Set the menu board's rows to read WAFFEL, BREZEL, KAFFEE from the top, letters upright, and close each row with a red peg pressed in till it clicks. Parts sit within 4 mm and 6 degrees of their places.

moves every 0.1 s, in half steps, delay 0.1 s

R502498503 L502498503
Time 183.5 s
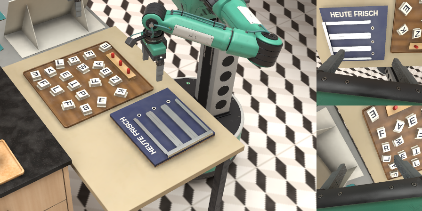C544 R427805697500600500539500408110e423763790 L505799599499600500461500592110e596764587

B503504500
B509514500
R499500498 B518528500
B525539500
B529544500
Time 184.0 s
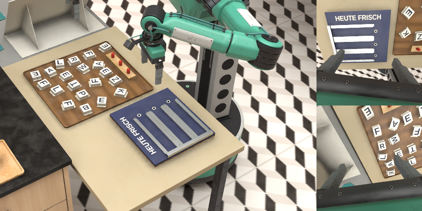C544 R425805686500600499539500408110e421764778 L503799587499600500461500592110e594764575

B529544500
B525539500
B518529500
L503492510 B510515500
hold
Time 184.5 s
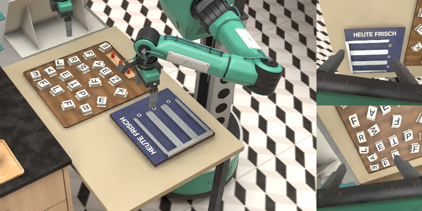C544 R421805664500600500539500408110e418763758 L500800565499600501460499592110e590764555

hold
hold
hold
hold
hold
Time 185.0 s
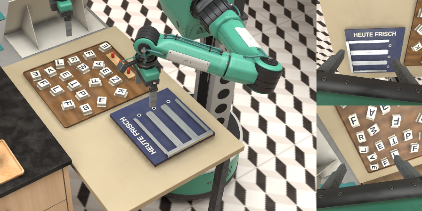C544 R421805665500600500539500408110e418763757 L500799566499600500460499592110e590764555

hold
R509498506500514500460 L511496472
R518502504500530500460 L520496434499500498500
R531512501500558500460 L526498415
R538524504500584500469 L525496423
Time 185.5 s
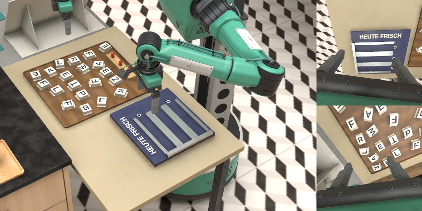C544 R424806665500600500517500401070e418763757 L503799555500600500460500592110e593768555

R533538507500596500500 L514496456
R526544508498596501500 L506496488
R520548507500598500500
R516550505500598500500e499510498
R515552503500596500500 L501498502
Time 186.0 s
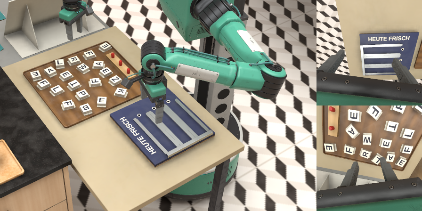C544 R431818666500600500434500425049e417766758 L505799549500600500460500592110e594769555

R514550502500598500500
R512552503500598500500
R511552504498598501500
R511552504498596501500
R510552503500598500500
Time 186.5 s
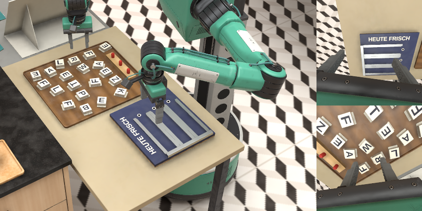C544 R434832666500600500400500504049e417772758 L505799548500600500460500592110e594769555

R510552503500598500500
R508550504501594502500
R506536505500570500500
R504522502500544500500e501508492
R502508503500522500500 Le497496500
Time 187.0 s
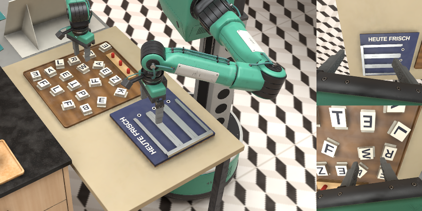C544 R435844666500600500426500568049e417777757 L505799548500600500460500592110e594770555

hold
hold
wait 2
R501498502
L501496504
R502496503 L501494504
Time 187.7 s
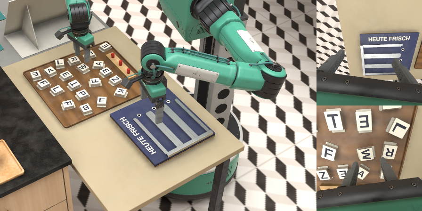C544 R436844666500600501429500570049e417776756 L505799549500600500460500592110e594769555

hold
hold
hold
R500516497498500501500
R502534493
R503542490
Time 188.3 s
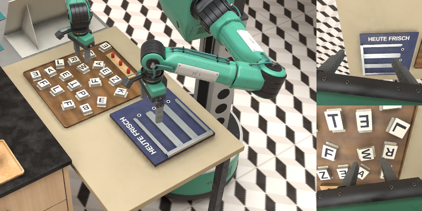C544 R436846666500600500429500570049e417778756 L505798549500600500460500592110e594769555

R501538492
R502532496
R501522502
R502510503
R501502502
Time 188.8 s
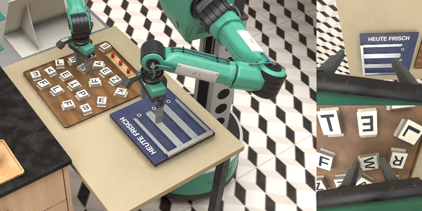C544 R436855664500600500429500570049e417783754 L505799549500600500460500592110e594769555

hold
R501498502500500500479
hold
hold
hold
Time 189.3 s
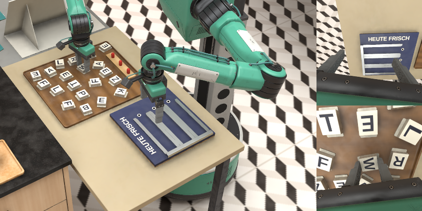C544 R436855664500600500429500570037e417783753 L505798549500600500460500592110e594769555

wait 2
R500472503
R503448500
R513448490500494500500
R525464476500484500500
R546478448500466500500
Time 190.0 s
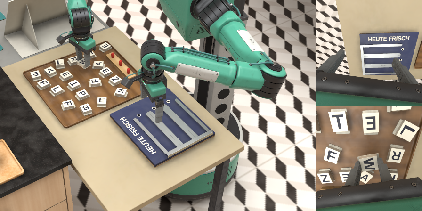C544 R438846661500600500425500566037e417778751 L505798549500600500460500592110e594769555

R567488423500452500500
R580496414500444500500 L502498503
R580498414497444500500
R578498415497444500500
R578498415497444500500
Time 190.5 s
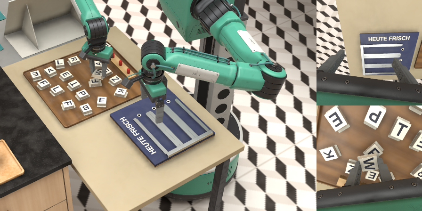C544 R458844639500600500403500523037e425779725 L505799549500600500460500592110e594769555

R578498415497444500500
R580498414498444501500
R579498412500444500500
R575496417500446500500
R559496435497458500500
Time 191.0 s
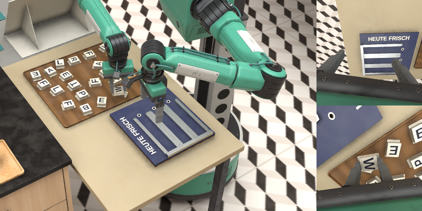C544 R478844615500600501404501472037e441780700 L505799549500600500460500592110e594769555

R542498456497470500500
R530500467497476500500
R531498469498476501500e536518468
R528498471498480501500e538572471
R515500483e526580485
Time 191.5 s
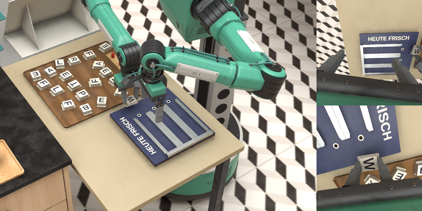C544 R488844605500600500413500450037e451787691 L505798549500600500460500592110e594769555

Re512542496
hold
R501498504500500500500
hold
hold
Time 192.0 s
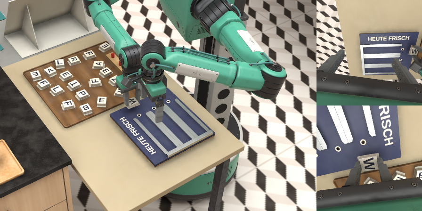C544 R488845604500600500414500449037e452792691 L505798549500600500460500592110e594769555

hold
hold
hold
hold
R501498502
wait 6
R500498503
B500501500
R499498506 B500502500
R498498507500498500500 B499503500
R496498508 B499504500
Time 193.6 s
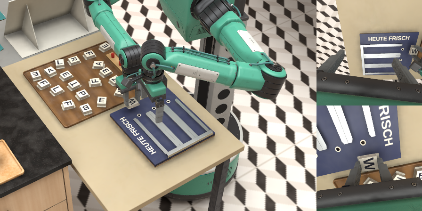C544 R488845604500600500414500449037e452792690 L505798548500600500461500592110e594769555

R496498511 B499505500
R494498512 B499505500
R491498514 B498506500
R491498514 B498507500
R492498516 B498508500
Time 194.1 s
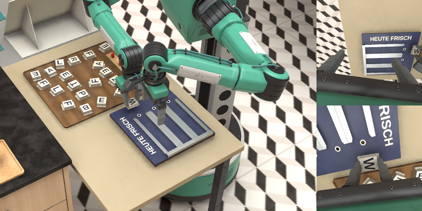C544 R487845604500600500414500449037e451792690 L507798546500600500460500592110e596769552

R491498517 B498509501
R489498518 B497510500
R489498518 B497510500
R486498521 B497511500
R485496524 B497512500
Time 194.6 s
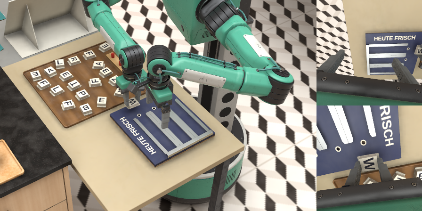C544 R488845604500600500414500449037e450793690 L510798542500600500460500592110e600769548

R485498524 B497513500
R485498524 B497513500
R485498524 B497513500
R482498526 B496514500
R482498526 B496515501
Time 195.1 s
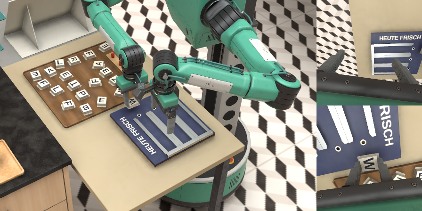C544 R488845604500600500414500449037e450793690 L514799536500600500460500592110e604769542

R483498528 B496515501
R483498528 B496516500
R480498530 B496516500
R480498530 B496516500
R480498530 B496517500
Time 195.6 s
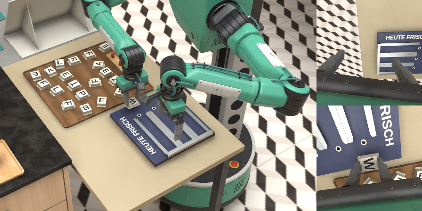C544 R488845604500600500414500449037e450793690 L520798529500600500460500592110e610769536

R480498530 B496517500
R479498529 B496517500
R479498531 B495517501
R479498531 B495517500
R480498530 B496517500
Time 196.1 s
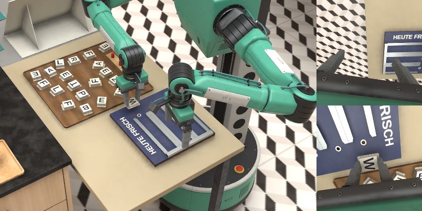C544 R488845604500600500414500448037e451793690 L526799522500600500460500592110e616769528

R480498530 B496517500
R480498530 B496517500
R479498531 B496517500
R480498530 B496517501
R480498530 B495517501
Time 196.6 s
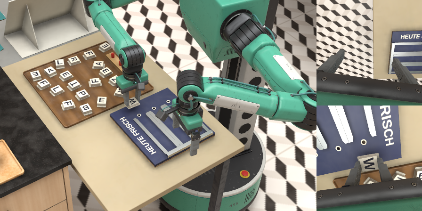C544 R488845604500600500414500448037e452793691 L531798515500600500460500592110e621769521

R482498529 B495517500
R480498530 B496516500
R481498527 B496516500
R482498526 B496515500
R482498526 B496515500
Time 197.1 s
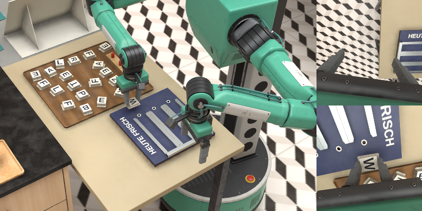C544 R488845604500600500414500448037e455793691 L537798508500600500460500592110e627769514

R482498526 B497514500
R484498525 B497514500
R485498524 B497513500
R485498524 B497513500
R487498522 B497512500
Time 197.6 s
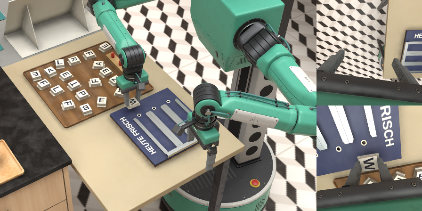C544 R488845604500600500414500448037e457792692 L542799501500600500460500592110e631769508

R487498520 B497511501
R489498518 B497510501
R489498518 B497510500
R490498517 B498509500
R491498514 B498508500
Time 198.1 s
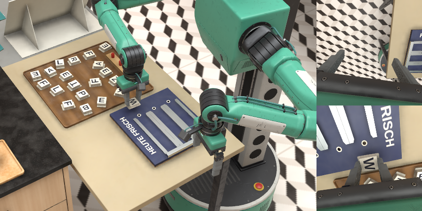C544 R488845604500600500414500448037e459792693 L545798497500600500460500592110e635769504

R491498514 B498507500
R492498513 B498506500
R496498511 B499505500
R496498511 B499505500
R496500508 B499504500
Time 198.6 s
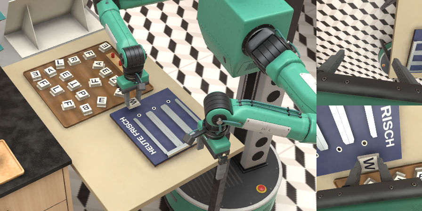C544 R488845604500600500414500448037e460792693 L548798494500600500460500592110e637769501

R498498507 B499503500
R499498506
hold
hold
hold
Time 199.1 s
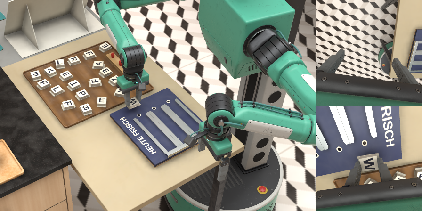C544 R488845604500600500414500448037e461792693 L548798493500600500460500592110e637769500

hold
hold
E488500
E463500
E429500
E398500
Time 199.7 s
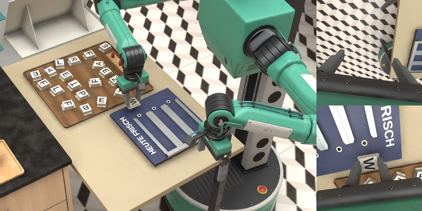C544 R488845604500600500414500448037e461792693 L548798493500600500460500592110e637769500

E380499
E378499
E394499
E427500
hold
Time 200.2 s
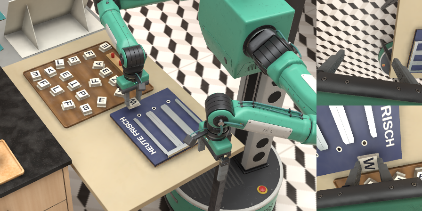C544 R488845604500600500414500448037e461792693 L548798493500600500460500592110e637769500

hold
hold
hold
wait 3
R507498497498496500500
R512500492498492500500
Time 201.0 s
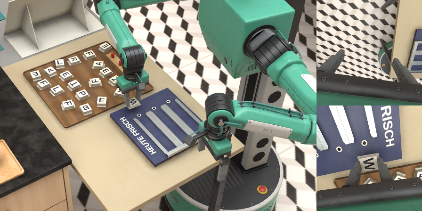C544 R488845604500600500415500448037e461792693 L548798493500600500460500592110e637769500

R514510490500492500500
R514518490500492500500
R509514495
hold
R502498502
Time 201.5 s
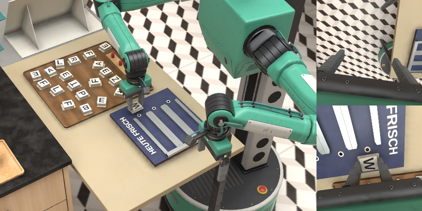C544 R491848601500600499418500443037e462794690 L548799493500600500460500592110e637769500

hold
R502500502
R502508500
R504516499
R507516495
R508510491
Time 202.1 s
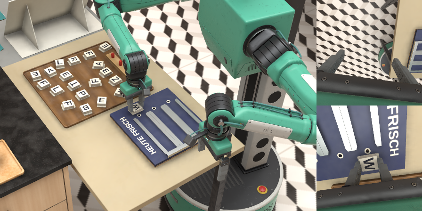C544 R492850601500600499418500443037e462795689 L548798493500600500460500592110e637769500

R513504484
R520500477
R525500470
R526500466
R521500473498500500500
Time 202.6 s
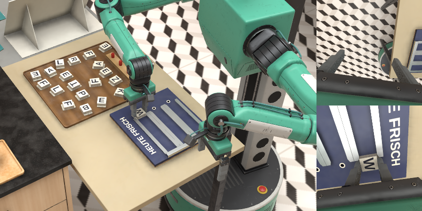C544 R496851594500600500418500443037e464796681 L548798493500600500460500592110e637769500

R513498484498500500512
R507498495
hold
hold
hold
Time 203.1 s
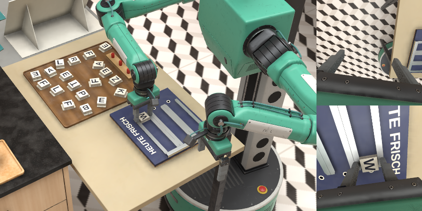C544 R498851591500600499418500443049e465796679 L548798493500600500460500592110e637769500

hold
R500484502
R499472504
R491476517500504502500
R482486537500508502500
R462494571500516500500
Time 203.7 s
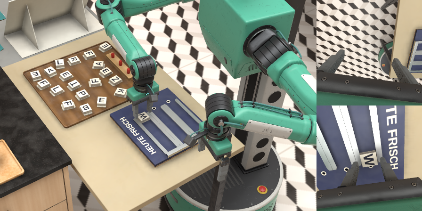C544 R496847594499600499416499445049e464794682 L548799493500600500460500592110e637769500

R443496600500522498500
R434498615500524498500
R436498615500524500500
R436500613502526500500
R437500611502526500500
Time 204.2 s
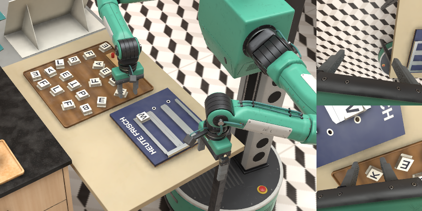C544 R480847622500600499406499465049e460793714 L548798493500600500460500592110e638769500

R436498613502526500500
R434498615500526500500
R436498613500526498500
R434500615500526498500
R434500613502524500500
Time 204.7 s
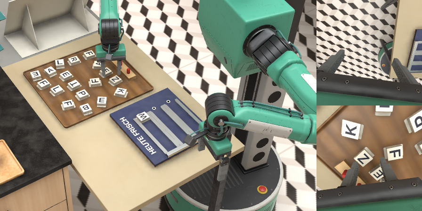C544 R462847652500600499401500488049e466792746 L548798493500600500460500592110e638769500

R439502609502524500500
R454506583500518500500e532488564
R471508552500512500500
R486504524
hold
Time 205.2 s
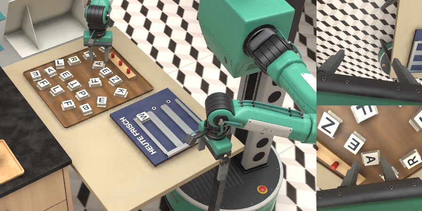C544 R451848670501600499400501502049e473790762 L548798493500600500460500592110e638769500

hold
hold
R500514500500502502500
R498530498500504502500
R500532500
R500522500
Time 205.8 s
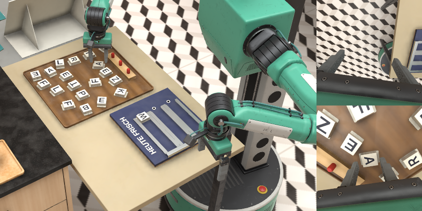C544 R451852670500600499400500504049e473792761 L548798493500600500460500592110e637769500

R502510502500500500500
hold
hold
R500498500500500500479
hold
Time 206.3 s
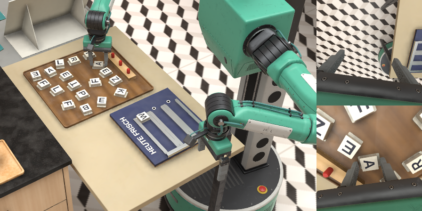C544 R451855670500600499400500504049e473792761 L548798493500600500460500592110e638769500

hold
R502500502
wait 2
R502474502
R502450500
R511448486500496500500
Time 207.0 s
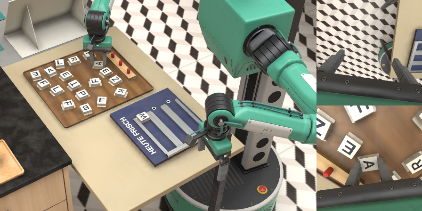C544 R451851670500600499400500504037e473791761 L548798493500600500460500592110e637769500

R522464467500490500500
R542480432500482500500
R559490402500474500500e458502412
R567496390500470500500e457504395
R568498388500470500500e462508388
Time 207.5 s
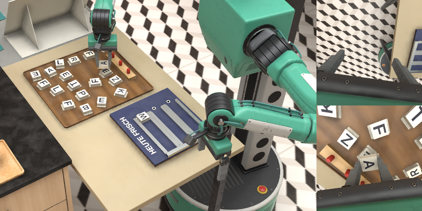C544 R461845653500600500401500488037e465790744 L548798493500600500460500592110e637769500

R568498388498470500500e469510381
R568498388498468500500
R567498390498468500500
R570500388498470500500
R567500390498470502500
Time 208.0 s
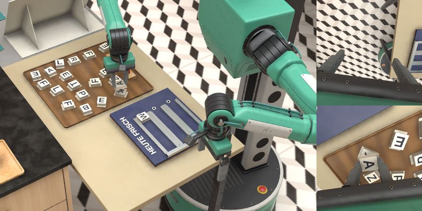C544 R478845623500600500408500461037e459792711 L548798493500600500460500592110e637769500

R564504395498470502500
R550510421500478500500
R532514453500486500500
R514510480498494500500
hold
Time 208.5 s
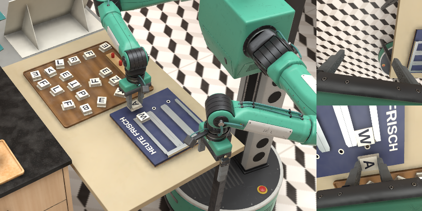C544 R491847601500600500418500443037e462794690 L548799493500600500460500592110e637769500

hold
hold
R502508500
R502518498
R505518495
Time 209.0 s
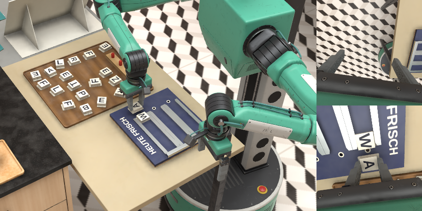C544 R491849601500600499418500443037e462795690 L548798493500600500460500592110e637769500

R508510491
R515504484
R520500477
R523500469
R524500466
